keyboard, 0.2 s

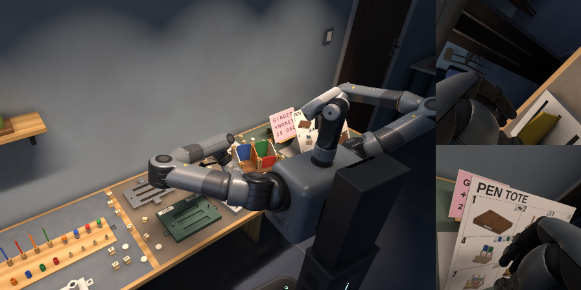R 507 770 1264, 1 100 -1, 11 1 99, 15, tips 17 31 124, 25 63 125, 6 62 125, -13 41 66. L 105 915 988, 23 95 20, -65 1 76, 24, tips 16 -26 123, 25 -67 124, 6 -67 125, -13 -40 67. Base. Camera 1012, 1 57 82, 100 -2 0

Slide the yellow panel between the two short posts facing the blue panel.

L> a1 f11 w1 x8 thumb 0 -2 0 index 0 1 0 middle 0 2 0
